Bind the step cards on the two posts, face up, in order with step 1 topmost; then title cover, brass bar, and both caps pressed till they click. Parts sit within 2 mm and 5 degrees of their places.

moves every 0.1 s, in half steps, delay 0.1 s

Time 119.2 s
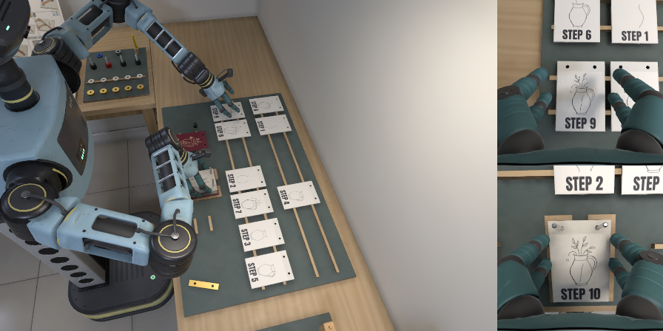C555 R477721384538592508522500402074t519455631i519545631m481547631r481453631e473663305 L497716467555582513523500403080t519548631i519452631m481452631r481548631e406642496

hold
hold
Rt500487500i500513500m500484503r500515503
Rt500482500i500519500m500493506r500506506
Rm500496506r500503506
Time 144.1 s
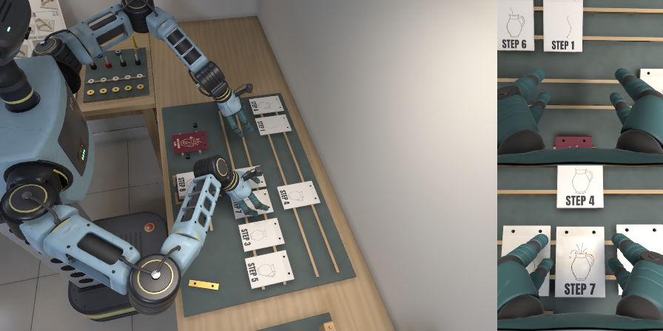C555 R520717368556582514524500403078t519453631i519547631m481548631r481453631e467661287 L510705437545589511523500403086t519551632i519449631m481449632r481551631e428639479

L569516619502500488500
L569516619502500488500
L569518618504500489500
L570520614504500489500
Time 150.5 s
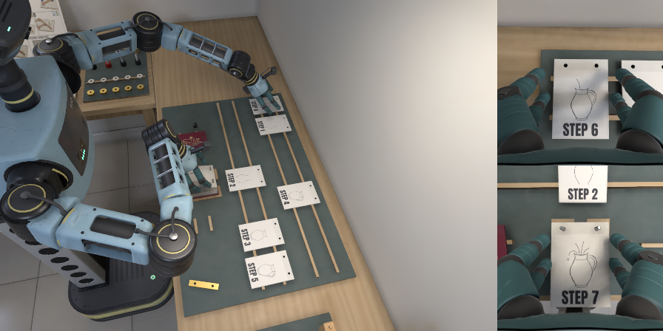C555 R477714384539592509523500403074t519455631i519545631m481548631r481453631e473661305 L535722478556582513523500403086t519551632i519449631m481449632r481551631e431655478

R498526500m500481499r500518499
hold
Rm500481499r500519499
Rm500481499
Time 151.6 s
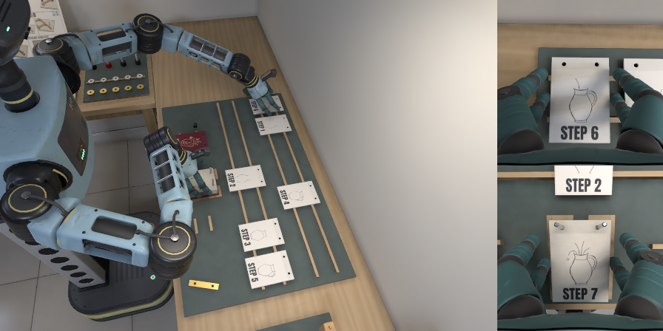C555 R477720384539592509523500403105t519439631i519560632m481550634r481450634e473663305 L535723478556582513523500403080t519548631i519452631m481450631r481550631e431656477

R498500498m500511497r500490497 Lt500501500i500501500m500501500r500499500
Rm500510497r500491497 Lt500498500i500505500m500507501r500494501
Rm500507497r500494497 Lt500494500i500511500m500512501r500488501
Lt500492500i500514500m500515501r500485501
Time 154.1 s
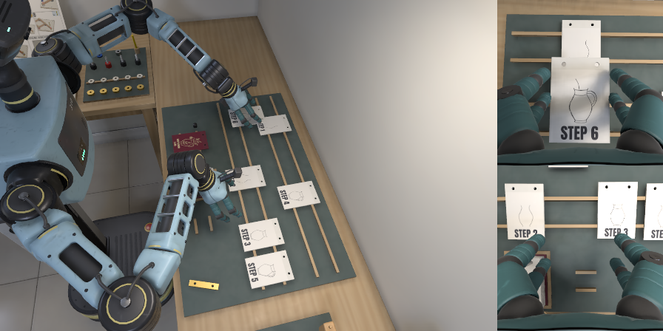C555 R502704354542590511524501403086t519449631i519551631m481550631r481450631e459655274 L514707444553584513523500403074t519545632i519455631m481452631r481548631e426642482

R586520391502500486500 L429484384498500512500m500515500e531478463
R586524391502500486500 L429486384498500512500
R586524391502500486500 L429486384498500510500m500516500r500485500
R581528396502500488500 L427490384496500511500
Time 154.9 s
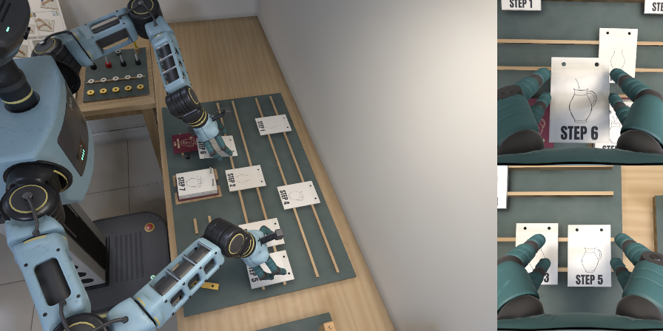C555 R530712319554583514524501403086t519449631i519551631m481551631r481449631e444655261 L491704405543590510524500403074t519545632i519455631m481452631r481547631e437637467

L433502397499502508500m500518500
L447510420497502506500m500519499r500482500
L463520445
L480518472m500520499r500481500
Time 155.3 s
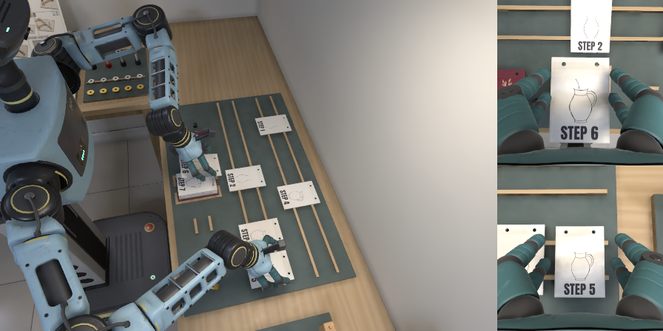C555 R532717317555582514524501403086t519449631i519551631m481551631r481449631e444656260 L480704387539592510523501403074t519545632i519455631m481452631r481547631e443637455

hold
R498498502500500498500
L498500502m500520499r500479500
Lr500479499
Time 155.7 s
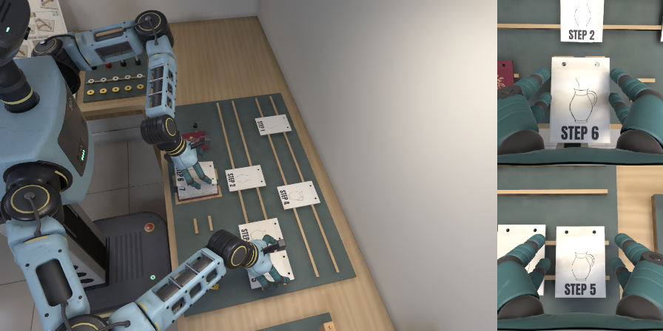C555 R532717317556582514524501403086t519449631i519551631m481551631r481449631e444656261 L478707383538592509523500403074t519545632i519455631m481453631r481548631e444638452

R498498502 Lm500521499
Lr500478499
hold
R499498504 L497500506m500522499r500477499
R499496506 Lm500522499
Lm500523498r500476498
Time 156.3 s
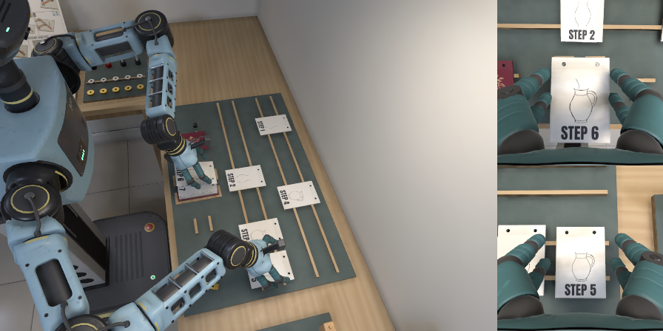C555 R532717317556582514524501403086t519449631i519551631m481551631r481449631e444656260 L478707384538592509523500403074t519545632i519455631m481453631r481548631e444638452

hold
R498498502
Lm500524498r500475498
hold
R498502500 Lr500475498
R498510498500502500500 L498500502m500525498r500474498
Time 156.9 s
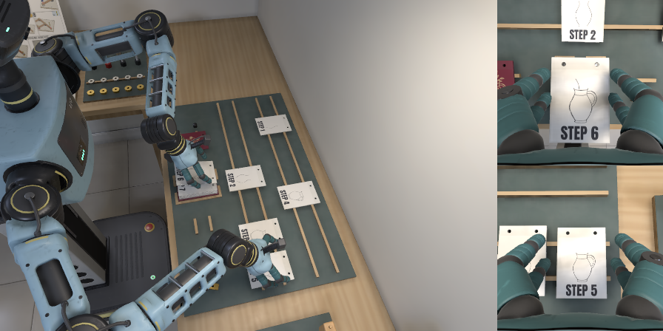C555 R532717317556582514524501403086t519449631i519551631m481551631r481449631e444656261 L478707384538592509523500403074t519545632i519455631m481453631r481547631e444638452

R498518498 L498510502e501498496
R498522498 L498528502m500526498
R498522498 L498542502r500473498
R498520498e507502505 L496550501
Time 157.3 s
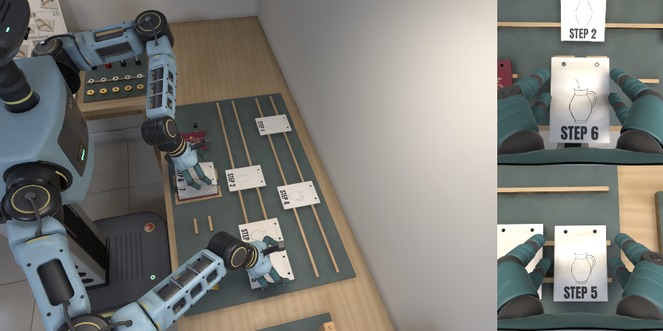C555 R532719317556582514523501403086t519449631i519551631m481551631r481449631e444657261 L478709384538592509523500403074t519545632i519455631m481453631r481547631e444638452

R500518500e509496506 L498548502
R500516502e507502505 L498542502m500527497r500472497
R498514502e507502505 L498530502
Lm500528497
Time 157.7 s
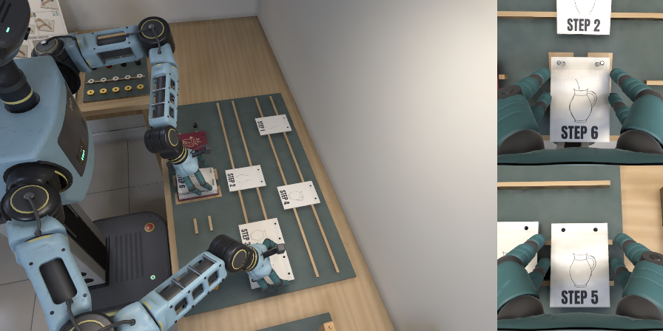C555 R533723317556582514523501403086t519449631i519551631m481551631r481449631e445657261 L478717384538592509523500403074t519545632i519455631m481453631r481547631e445642451

L498506502r500471497
Lm500528497
Lm500529497
Lr500470497
Rt500505500i500495500m500495500r500505500 Lt500507500i500493500m500523500r500476500
Lt500519500i500481500m500510505r500489505
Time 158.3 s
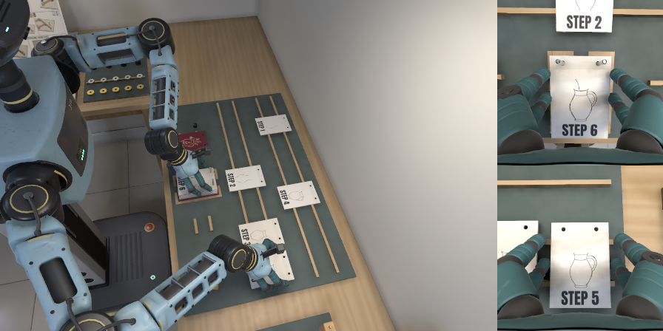C555 R533723317556581514523500403086t519449631i519551631m481551631r481449631e446657262 L477719384538592509523500403074t519545632i519455631m481453631r481547631e445643451

Rt500505500i500495500 Lm500506506r500493506
Rt500501500i500498500m500497500r500502500 Lt500512499m500504505r500496505
Rt500504500i500493501m500491501r500508501 Lm500501503r500499503
Rt500507500i500488500m500486501r500513501 Lm500498501r500502501
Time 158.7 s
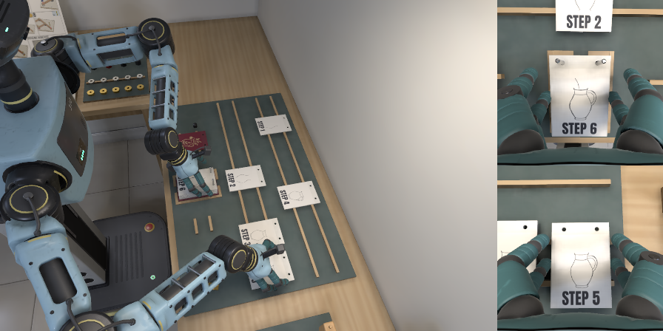C555 R533723317556581514523500403076t519454631i519546631m481550631r481451631e446657262 L477719384538592509523500403109t519563632i519438632m481451635r481548635e445643451

Rt500509500i500486500m500483501r500516500 Lm500496500r500504500
Rt500498500i500503499m500495500r500503500 Lm500493499r500506499
Rm500495500 Lm500489496r500510497
Rm500494500r500503500 Lm500489496r500511496
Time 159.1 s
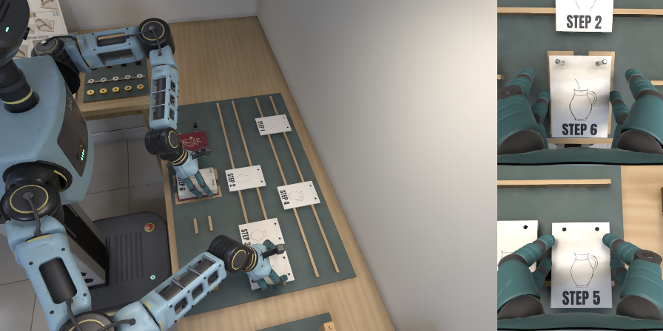C555 R532723317556582514523500403059t519461631i519536631m481549631r481453631e445657262 L477719384538592509523500403112t519564631i519436631m481448636r481552636e445643451

Ri500505500 Lm500492496r500509496
Rm500493501r500504500 Lm500495498r500506497
Rm500492501r500505500
R498492502m500491501 L498486502t500488500i500511500m500510499r500491499
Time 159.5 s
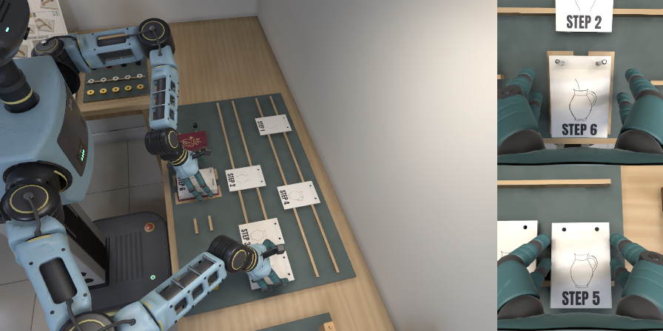C555 R533723317556582514523500403073t519455631i519545631m481549630r481452631e445657262 L477719384538592509523500403112t519564631i519436631m481438632r481562632e445643451

R498474502m500490501r500506500 L498462502t500497501i500504501m500504501r500497501
R490450510 L505434509t500494501i500510502m500509502r500491502
R475428526m500490501r500508501 L512412522t500497499i500503499m500503499r500497499
R455426551m500490500 L528416548500498498500t500497499i500502499m500501499r500498499
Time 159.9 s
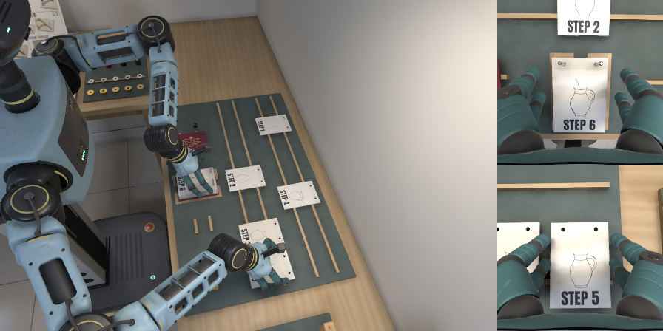C555 R532720317556582514523501403074t519455631i519545631m481547631r481451630e445656261 L478714384538592509523500403100t519559632i519442632m481443632r481558632e444641452

R436442576r500510501 L547440577501498496500t500498499i500500498m500500498r500499498
R423458594498500502500m500490500 L566470601503500492500t500498500i500502499m500502499r500497499
R417470603497500506500m500490500r500512500 L576490615504500489500t500496501i500504501m500505501r500495501
R415472605498500510500 L577498617505500485500t500498500i500502500m500502500r500498500
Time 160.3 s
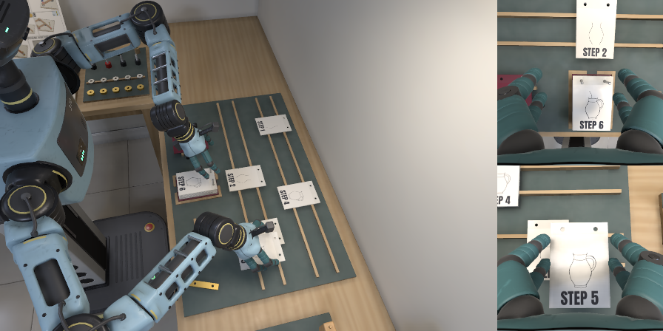C555 R523710327556582513523500403074t519455631i519545631m481547631r481451631e445655261 L485703395540591509523500403093t519554631i519445631m481445631r481554631e440636461

R415474605498500512500m500489500r500513500 L577500619505500483500t500497500i500505501m500505501r500495501
R413474605498500512500r500513500e560500553 L573502616505500483500t500501500i500499500m500499500r500501500
R412476607498500512500m500488500r500514500e566500564 L572508614505500483500t500501500i500500499
R412482607498500512500e568500575 L559520595503500482500m500498499
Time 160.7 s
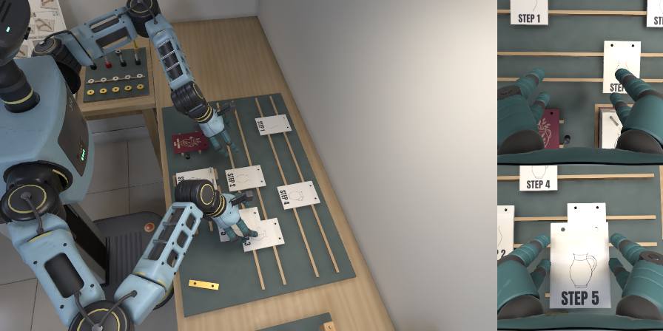C555 R509706344552585512522500403074t519455631i519545631m481547631r481452631e453655267 L498703414547587511523500403086t519551631i519449632m481449632r481550632e434637472

R414488607496498513500m500487500r500515500e570502585 L537536565503500484500
R412494607496498513500 L519540534502500488500
R413496605498498512500m500486500r500516500
R415498603498500512500
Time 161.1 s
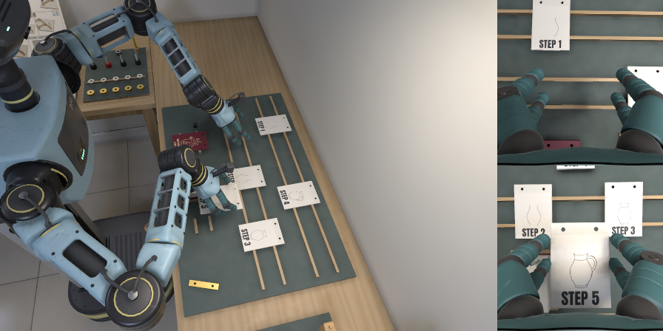C555 R495703362545588510523500403074t519455631i519545631m481547631r481452631e464655280 L507707427554583513523500403088t519553631i519448631m481447631r481552632e430640477

R417500601498500512500r500517501
R428506587498500510500m500485500
R446518564r500518500
R465520537m500484500r500518500
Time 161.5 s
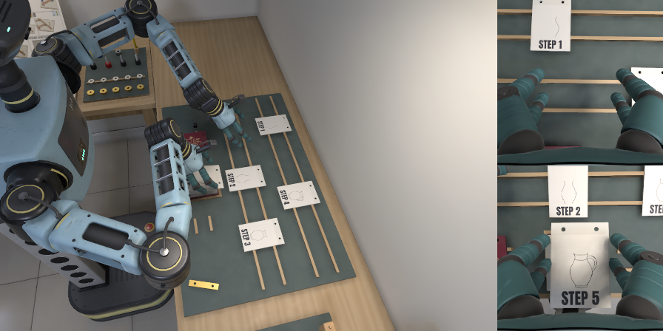C555 R481704379540591509523500403074t519455631i519545631m481547631r481452631e473657299 L507709428556582513523500403088t519553631i519448631m481447631r481552632e430641477

R483516515
Rm500483500r500519500
hold
Rr500520499
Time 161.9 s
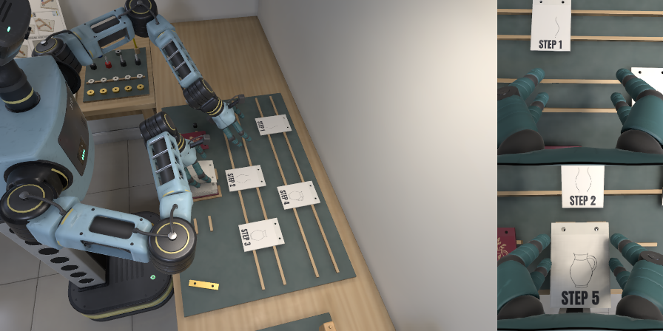C555 R477706384539592509523500403074t519455631i519545631m481547631r481452631e474659305 L507709428556582513523500403088t519553631i519448631m481447631r481552632e430641477

Rm500482500
Rr500520499
Rm500481500r500520499
Rm500480500r500521499
R498500498m500480499 L498500498
Rm500479499
hold
Rm500478499r500522499 L498498498
hold
Rm500477499r500522498
Rr500523498 L498498500
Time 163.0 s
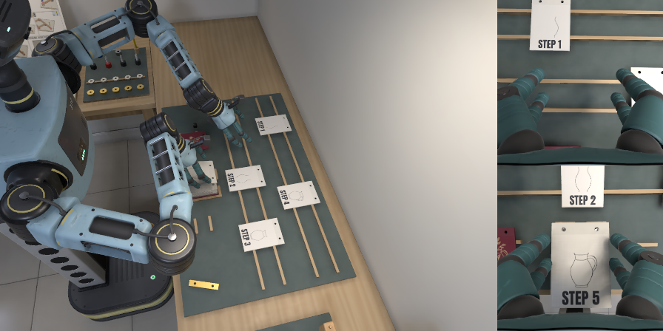C555 R477707384539592509523500403074t519455631i519545631m481548631r481453631e474659305 L507709427556582513523500403088t519553631i519448631m481447631r481552632e431641477

R496500497m500476499
R496504497
R496518497m500475498r500523498
R498532500
R498544500m500474498r500524498
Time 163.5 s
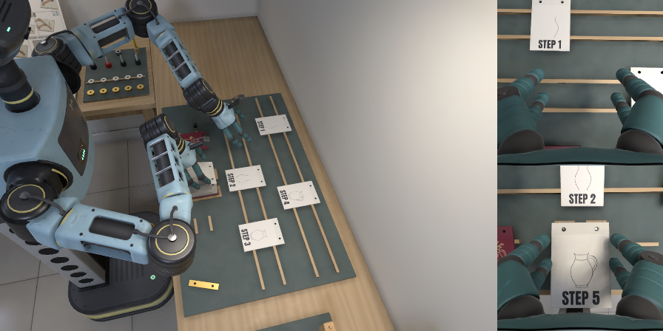C555 R477708384539592509523500403074t519455631i519545631m481548631r481453631e473659305 L507709427556582513523500403088t519553631i519448631m481447631r481552632e431641477

R498548500
R498544500m500474498
R498536500m500473498r500525498
R498522500
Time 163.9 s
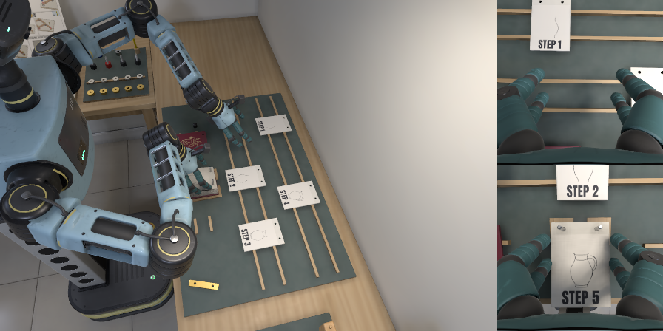C555 R477716384539592509523500403074t519455631i519545631m481547631r481453631e473663304 L507709427556582513523500403088t519553631i519448631m481447631r481552632e431641477

Rr500526498
Rm500472498
Rm500472497
Rm500471497
Rr500527497
Rt500487500i500512500m500483502r500515502
Rt500482500i500518500m500492505r500506505
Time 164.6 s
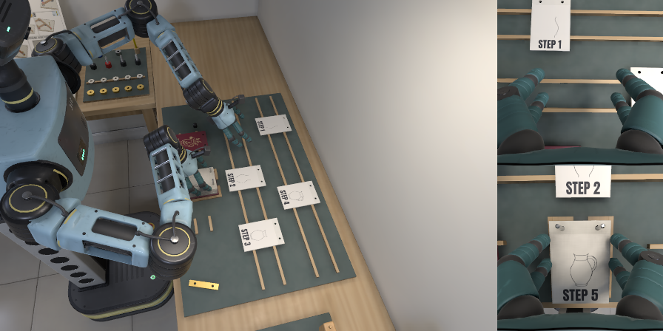C555 R477718384539592509523500403074t519455631i519545631m481547631r481453631e473664304 L507709427556582513523500403088t519553631i519448631m481447631r481552632e431641477

Rt500483500i500517500m500495506r500503506
Rm500498505r500500505
Rm500501503r500498503
Rm500504501r500495500
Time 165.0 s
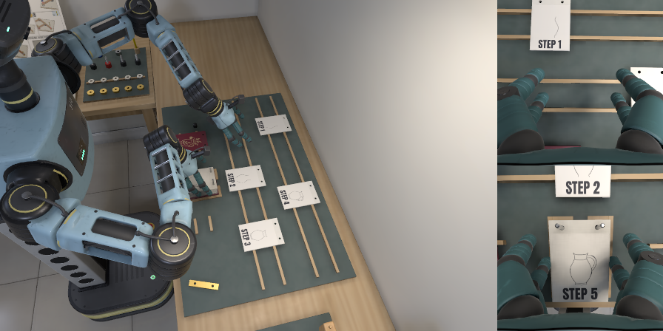C555 R477718384539592509523500403110t519437631i519562631m481548635r481451635e473664304 L507709427556582513523500403088t519553631i519448631m481447631r481552632e431641477

R498500500m500507499r500494499
Rm500510497r500490496
Rm500511496r500490496
Rm500509496r500492496
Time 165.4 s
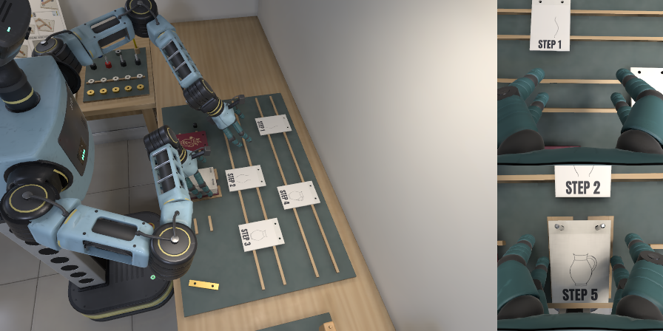C555 R477718384539592509523500403112t519436631i519564631m481554636r481445635e473664304 L507709427556582513523500403088t519553631i519448631m481447631r481552632e431641477

Rm500506497
hold
R498496500t500505500i500494500m500498499r500504499
R498476500t500511500i500488500m500490499r500511500
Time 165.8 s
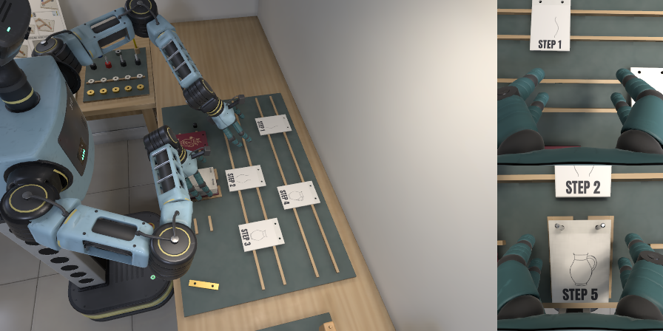C555 R477718384539592509523500403112t519436631i519564631m481563632r481437632e473664304 L507709427556582513523500403088t519553631i519448631m481447631r481552632e431641477

R500452498i500491500m500492500r500508500
R514426498t500503500i500495501m500495501r500505501
R533416496t500502500i500497500m500498500r500502500
R568430494t500502500i500496500m500497500r500503500
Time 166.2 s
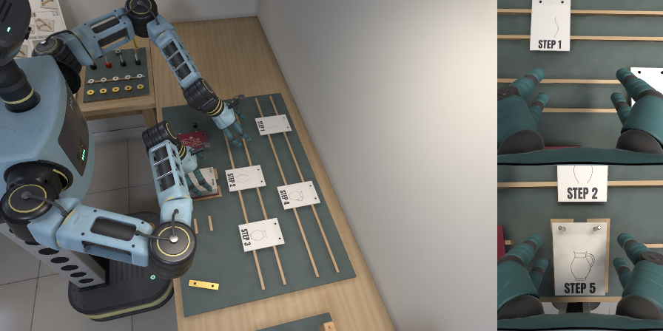C555 R478712384539592509523500403092t519446632i519554631m481555632r481446632e473661304 L507709427556582513523500403088t519553631i519448631m481447631r481552632e431641477

R599456491t500506501i500491501m500491501r500509501
R621480491t500500499i500501500m500501500r500499500
R630494490501500496500t500503500i500495500m500495500r500505500
R632498488501500492500t500498499i500503499m500504499r500496499
